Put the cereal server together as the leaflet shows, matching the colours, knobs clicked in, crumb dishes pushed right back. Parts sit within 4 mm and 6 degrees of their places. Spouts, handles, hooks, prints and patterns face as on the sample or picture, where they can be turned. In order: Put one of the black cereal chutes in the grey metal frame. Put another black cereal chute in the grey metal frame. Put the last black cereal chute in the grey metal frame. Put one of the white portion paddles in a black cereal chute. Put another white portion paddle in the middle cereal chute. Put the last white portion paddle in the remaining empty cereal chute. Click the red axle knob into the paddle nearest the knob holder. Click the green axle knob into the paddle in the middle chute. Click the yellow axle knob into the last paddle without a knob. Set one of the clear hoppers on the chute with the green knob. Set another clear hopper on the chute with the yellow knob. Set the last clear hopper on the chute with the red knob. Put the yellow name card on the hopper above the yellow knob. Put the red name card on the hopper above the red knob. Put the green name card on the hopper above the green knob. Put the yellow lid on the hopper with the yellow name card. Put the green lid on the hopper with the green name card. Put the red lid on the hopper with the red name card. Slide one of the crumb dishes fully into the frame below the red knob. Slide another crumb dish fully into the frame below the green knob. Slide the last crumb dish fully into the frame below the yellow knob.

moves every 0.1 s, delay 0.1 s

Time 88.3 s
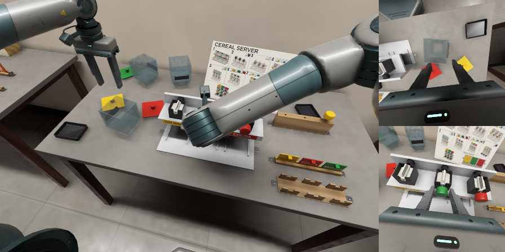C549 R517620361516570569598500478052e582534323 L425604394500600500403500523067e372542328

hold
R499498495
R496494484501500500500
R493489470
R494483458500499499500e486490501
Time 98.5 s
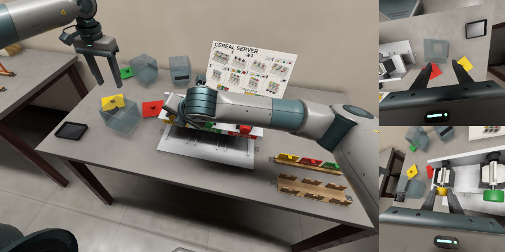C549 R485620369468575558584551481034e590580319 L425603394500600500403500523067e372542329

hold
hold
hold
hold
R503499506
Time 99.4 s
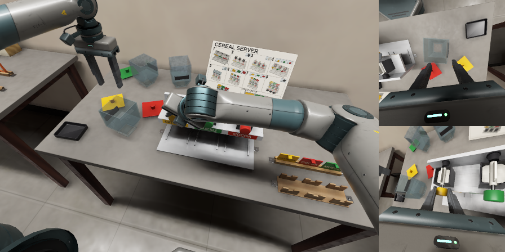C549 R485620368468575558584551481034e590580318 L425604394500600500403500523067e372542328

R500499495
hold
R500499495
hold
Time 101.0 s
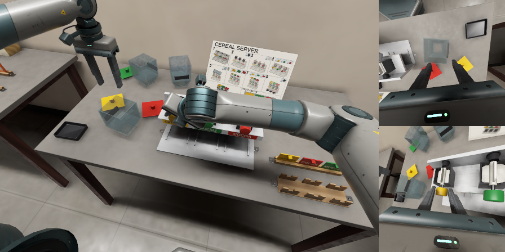C549 R485620368468575558584550481052e590580318 L425603394500600500403500523067e372542328

hold
R500498496
R500494485501500500500
R499490474
R500486467498500498500
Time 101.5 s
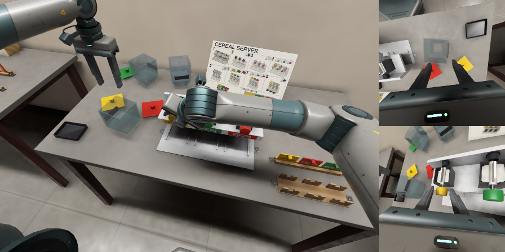C549 R485619366468575558584551481052e590580318 L425603394500600500403500523067e372542328

R501483467493499495500
R502478474485497489500
R503474482476495484500
R504469488470494480500
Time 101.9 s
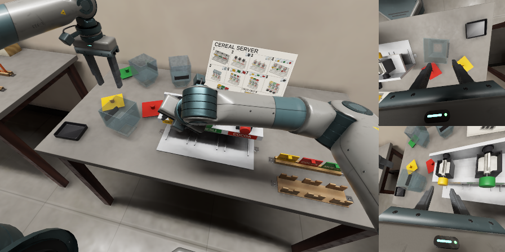C549 R485615357471579553587545479052e587576320 L425603394500600500403500523067e372542328

R505466491467494479500
R505465491467493481500e457444512
R505466492470493483500e459441508 Le502498501
R505469493477495488500e468445504
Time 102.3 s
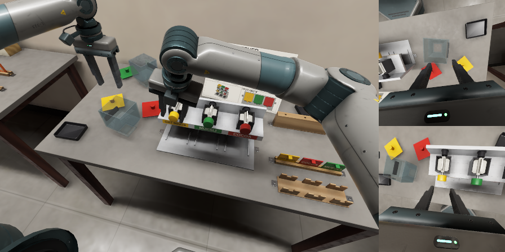C549 R486604354491598517596513475052e572554325 L425604394500600500403500523067e372542328

R503474495486497492500e479454501 Le503504502
R502481497493499497500e490469499
Re495484499
R501496498499500500500
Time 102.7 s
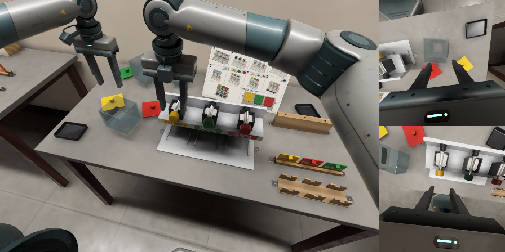C549 R487596353500600501597500477052e567541325 L425603394500600500403500523067e372542328

hold
hold
hold
B503503500
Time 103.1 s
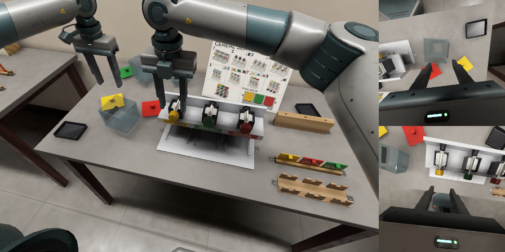C549 R487595353500600500597500477052e567540325 L425603394500600500403500523067e372542328

R501499499 B512509500
B524518500
B535526500
B542532500
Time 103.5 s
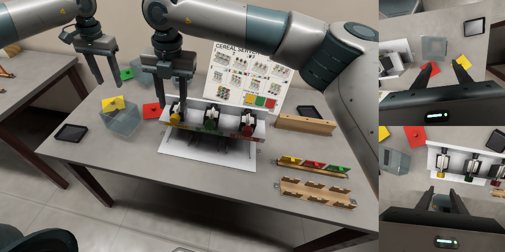C549 R487595354500600501597501477052e565540330 L425602395500600501403499523067e370543332

B545535500
B545535500
B541531500
B533526500
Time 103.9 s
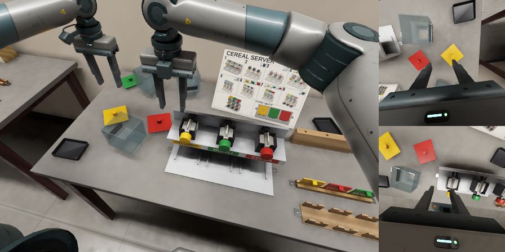C549 R487595353500600500597500477052e567540327 L425603394500600500403500523067e371542329

B523518500
B512509500
hold
hold
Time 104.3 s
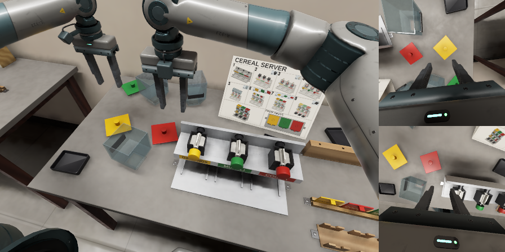C549 R488595352500600500597500477052e568539324 L426603393500600500403500523067e373542326

hold
hold
hold
hold
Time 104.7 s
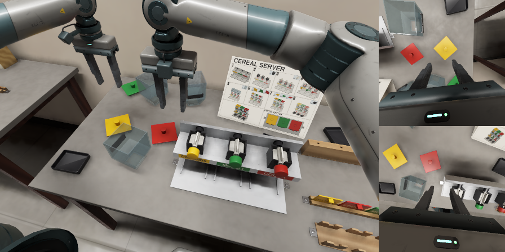C549 R487595353500600500597500477052e567540326 L425603394500600500403500523067e372542328

hold
hold
hold
hold
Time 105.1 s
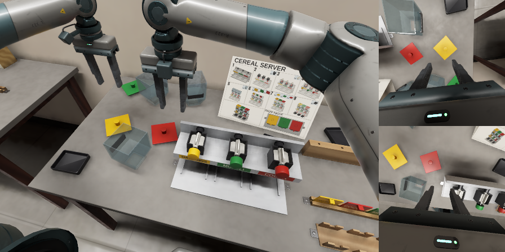C549 R487595353500600500597500477052e567540325 L425603394500600500403500523067e372542328

R503499498 L501499498500501500500
R512500494 L504500492500507500500
R526500488 L507502483500516500500
R544501480 L512504472500527500500
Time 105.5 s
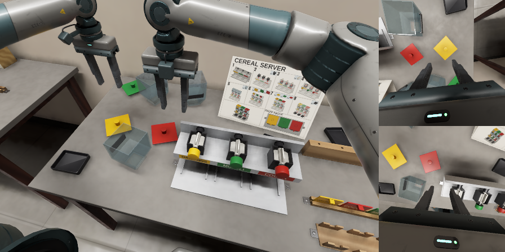C549 R490595352500600500597500477052e571540325 L426603392500600500404500529067e372542327

R560502473 L516506463500537500500
R570502468 L518507457500543500500
R575502466 L520508454500546500540
R577503465 L519508453499547500540
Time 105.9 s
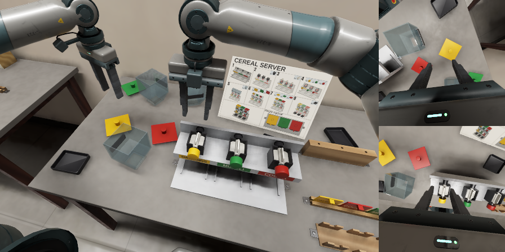C549 R507596345499600501597501477052e586541322 L430605382500600501422499562067e368544325

R578503465 L520508453499548500540e494503494
R578503465 L520508453499548500525e494501494
R579503465 L520509453499548500500
R579504464 L520509452499548500500
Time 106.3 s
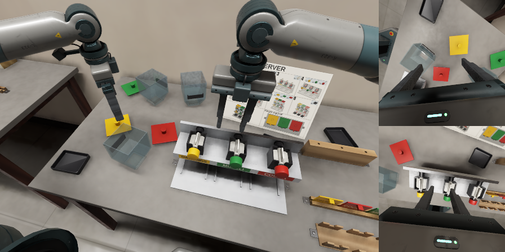C549 R532597334499600501597501477052e610543313 L436608367499600501465499594128e365545322

R578503464 L519509453499548500500
R578503464 L519508454499546500500
R578503465 L517508457499543499500
R578504465 L514510466499534499500
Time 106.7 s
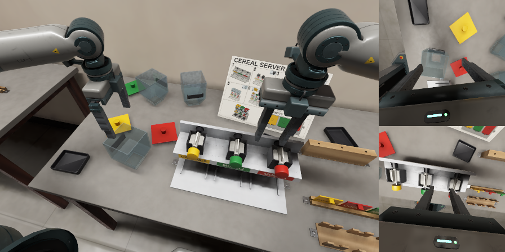C549 R560598322499600501597501477052e638547292 L443611351500600501523500597128e364547321

R578504465 L510512476499524500500
R577504465499500499500e550506422 L506510486499513500500
R577504465e544505419
R574504466e537504419 L501502497
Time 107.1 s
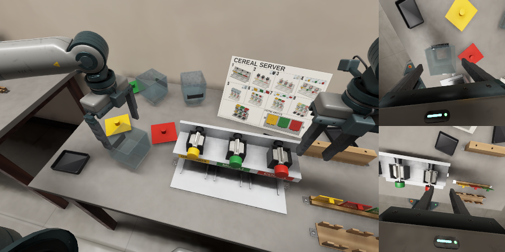C549 R584600312499600500597501477052e655549267 L445615345500600500543500590128e364548321

R569503468e529504423
R556503474e520502437
R541502481
R524501489
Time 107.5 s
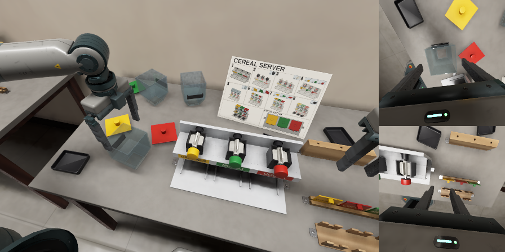C549 R602601304499600500597501477052e662550248 L445615345500600500543500590128e364548322

hold
hold
hold
hold
L499510499501500500500
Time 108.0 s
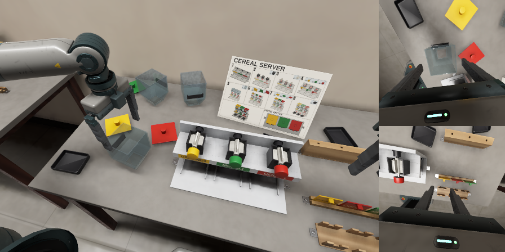C549 R607602302500600500597500477052e664550241 L445615345500600499543501590128e364548321

L498521499e501505500
L498529499
L498531500
L499528500
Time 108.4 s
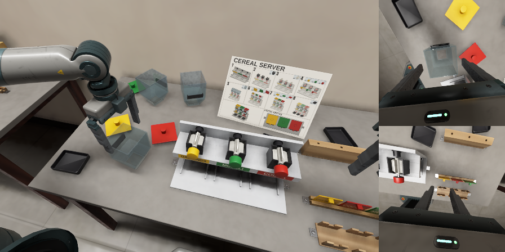C549 R607602302500600500597500477052e664550241 L445622346500600500543500590128e364551321

L500524499
L500516499
hold
hold
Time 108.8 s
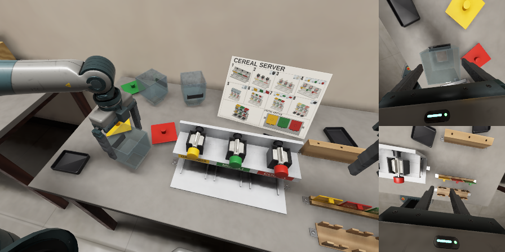C549 R607602302500600500597500477052e664550241 L445629346500600500543500590128e364554321

hold
hold
L499500499501500500460
L499500499501500500460
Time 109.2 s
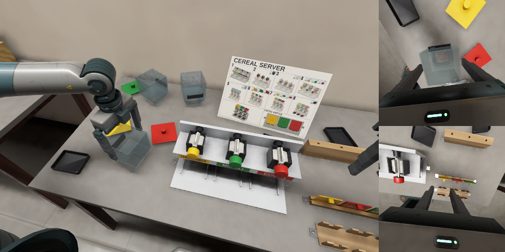C549 R607602302500600500597500477052e664550241 L445630346500600500543500590127e364554321

L500499499500500500460
L500499499500500500490
L500497499500500500490
L500488499500500500490
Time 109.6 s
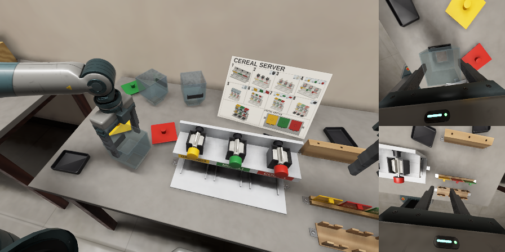C549 R607602302500600500597500477052e664550241 L445630346500600500543500590105e364554321

L500474499
L501455499
L503440499500498500500
L511429498500494500500e510469509
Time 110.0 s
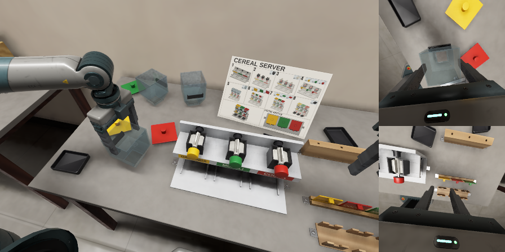C549 R607602302500600500597500477052e664550241 L445621346500600500543500590105e364550321

L520425496500489500500e518466516
L534428494500481500500e530461525
L545434491500474500500
L557443489500467500500
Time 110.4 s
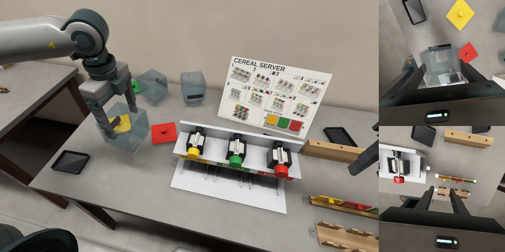C549 R607602302500600500597500477052e664550241 L452598345500600500529500596105e372538328

L565451488500462500500
L571460487500459500500e568460536
L574466486500457500500e572458531
L577473486500456499500e575460526
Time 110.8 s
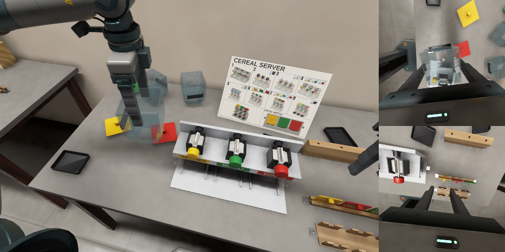C549 R607602302500600500597500477052e664550241 L473583341499600500488500599105e392525339

L578478485501455499500e578462521
L579484485501455499500e580466516
L580489485500455500500e581469512
L581495486500455499500e582474507
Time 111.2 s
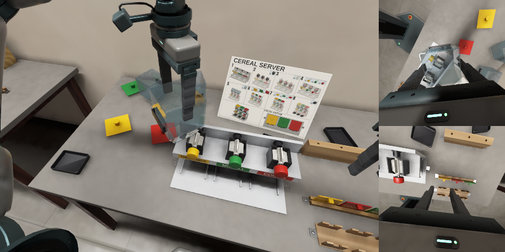C549 R607602302500600500597500477052e664550241 L498576337499600500442500581105e418513345

L580500486500456499500e582478503
R499499499 L576504486501458499500
L570506488501462499500
L554509491501471499500
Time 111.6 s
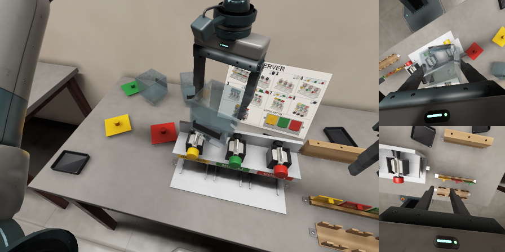C549 R607602302500600500597500477052e663550241 L524577333499600500411499545105e443506346

L535512494500480499500
L518509497500489499500
hold
L501501499
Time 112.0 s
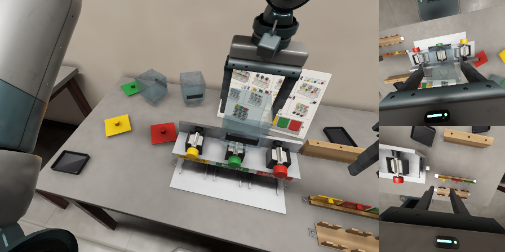C549 R606602302500600500597500477052e663550241 L536580331500600500403500524105e452506345

hold
hold
hold
hold
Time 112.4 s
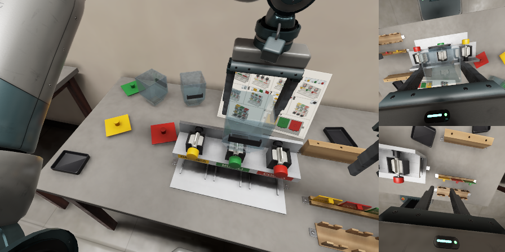C549 R606602302500600500597500477052e663550241 L536581331500600500403500523105e452506345

L498499500
L497499500
hold
hold
hold
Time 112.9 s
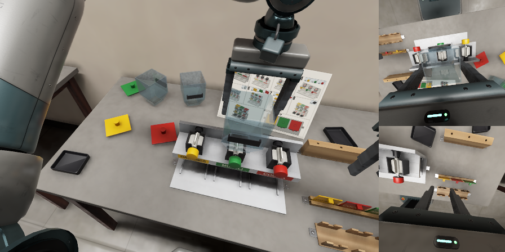C549 R606602302500600500597500477052e663550241 L536581331500600500403500523105e452506345

hold
L498504499
L497509498
L497512498
L498511499
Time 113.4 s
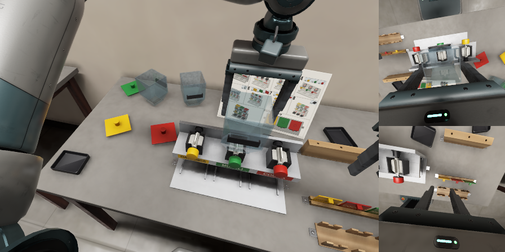C549 R606602302500600500597500477052e663550241 L536582331500600500403500523105e452507346

L499509499
L499508499
hold
hold
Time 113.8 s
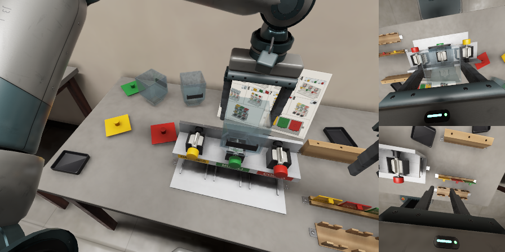C549 R606602302500600500597500477052e663550241 L535586331500600500403500523105e452509347

hold
hold
L499500499500500500510
hold
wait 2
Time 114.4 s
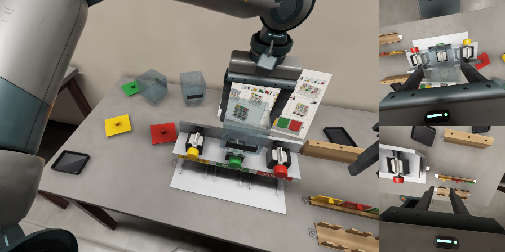C549 R607602302500600500597500477052e663550241 L536587331500600500403500523105e453509347

hold
L498500499
L498493499
L498482499
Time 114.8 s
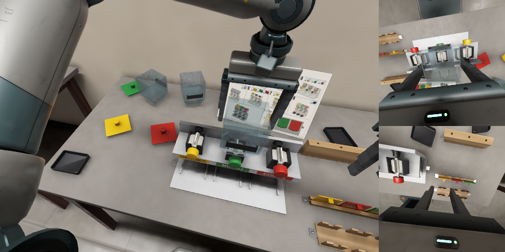C549 R606602302500600500597500477052e663550241 L535587331500600500403500523115e452509347

L499469500
L499460500
L491459509501501500500
L477464523501503500500
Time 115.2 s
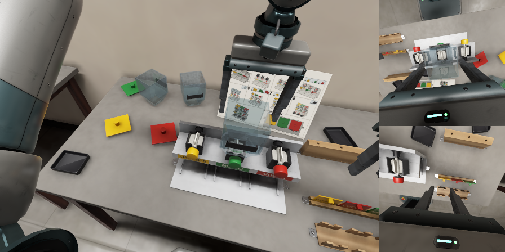C549 R606602302500600500597500477052e663550241 L535576332500600500403500524115e451504345

L463473539501505499500
L453482551501506499500
L448490558502507499513e448511503
L446497560502508499500e449515503
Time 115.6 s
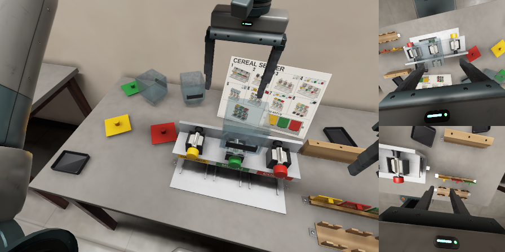C549 R606602302500600500597500477052e663550241 L522569346501600501404501530128e437505345

L447503561503508499500e452518502
L447508562503508499500e455523503
L449514562503508499500e459524502
L449519562502508499500
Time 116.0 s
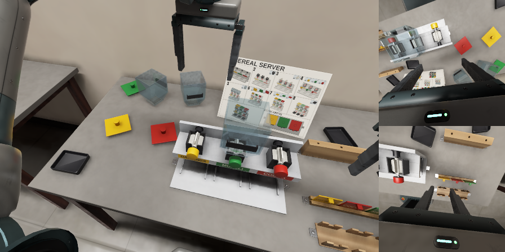C549 R607602302500600500597500477052e664550241 L506571366503600503408501538128e421511346

L451524561502508499500
L452529560503508499500
L454533559503508499500
L455536558503508499500
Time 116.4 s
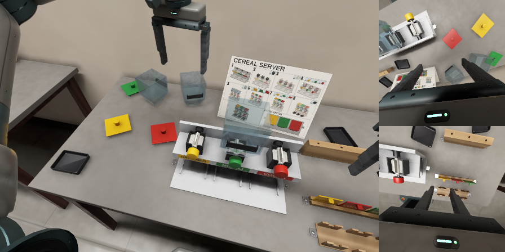C549 R607602302500600500597500477052e664550241 L491579386505600505412502547128e411520346

L456537558503507499500
L456538558503507499500
L457538558503507499500
L457539558503508499500
